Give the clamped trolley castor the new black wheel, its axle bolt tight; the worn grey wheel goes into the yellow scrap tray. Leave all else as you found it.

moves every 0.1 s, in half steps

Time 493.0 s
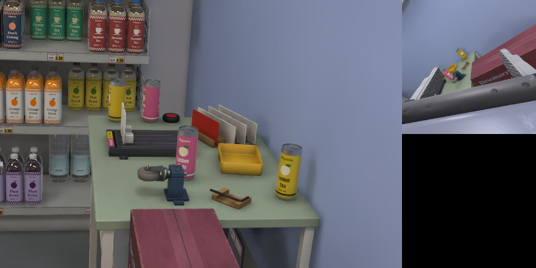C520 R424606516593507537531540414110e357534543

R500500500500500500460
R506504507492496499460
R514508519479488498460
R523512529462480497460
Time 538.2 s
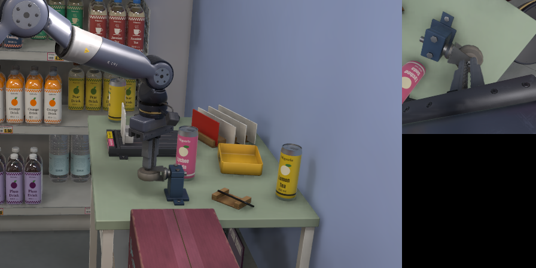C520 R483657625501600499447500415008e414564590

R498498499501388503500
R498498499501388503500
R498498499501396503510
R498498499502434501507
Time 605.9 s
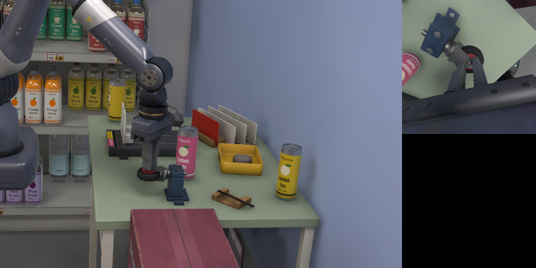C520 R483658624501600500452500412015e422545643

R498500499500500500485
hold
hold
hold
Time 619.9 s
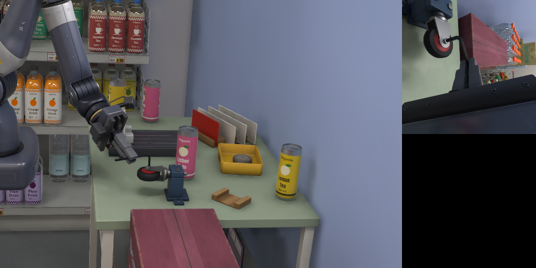C520 R475650617563546438525412459004e418541654

hold
R500500500500502500500
R499500502500508500500
R499500502500512500500
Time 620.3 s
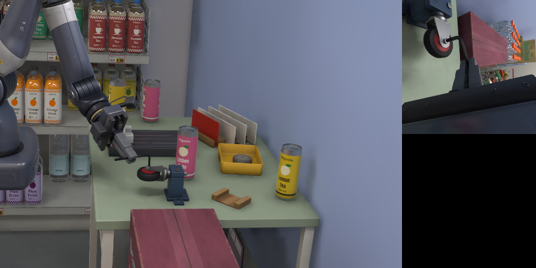C520 R475650617560547435523412458004e418541655

R498500504500512500500
R498500504500512500500
R498502504501512498500
R497502503501514498500
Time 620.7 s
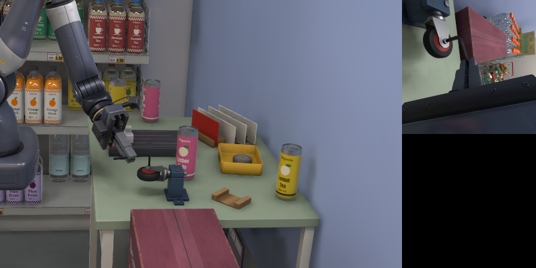C520 R474650618556546431520412457004e419542657

R498502506500516500500
R497500507502516501500
R496500509503516499500
R500500500501496498500
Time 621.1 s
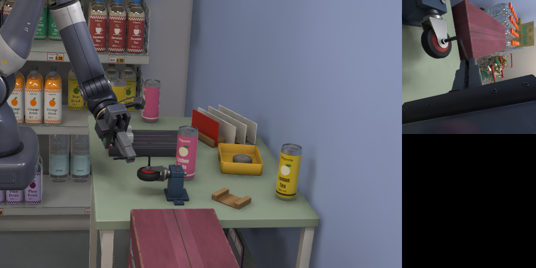C520 R474650618550546427518412456004e420543659

hold
R499498502501498498500
hold
hold
hold
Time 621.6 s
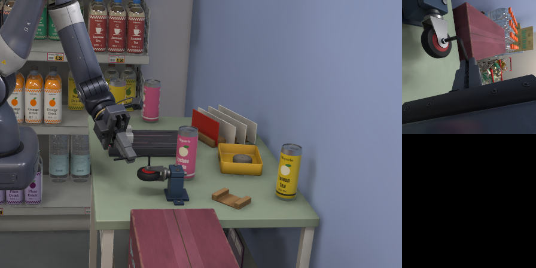C520 R474650617552546428519412457004e420543659

R498498506503502499500
R497500507503506499500
R497500507501510498500
R496500509501510498500
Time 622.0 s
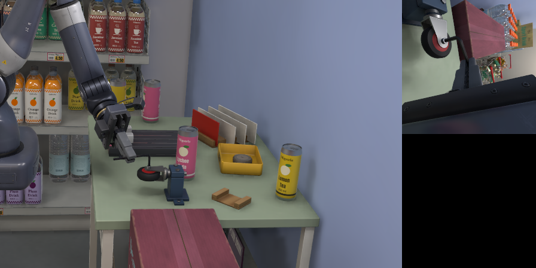C520 R474650618550546427518412457004e420543659

R496500509503512497500
R494500508503514497500
R494500510503514497500
R493500512503516497500
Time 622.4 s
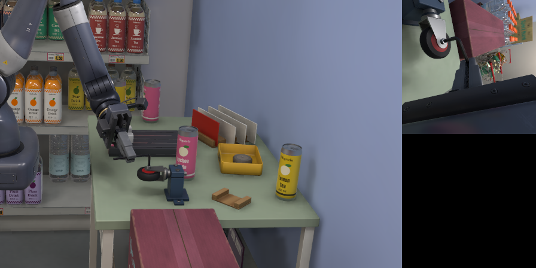C520 R474650618545546423516412456004e421543661

R499498502500498500500
hold
hold
R498498506
hold
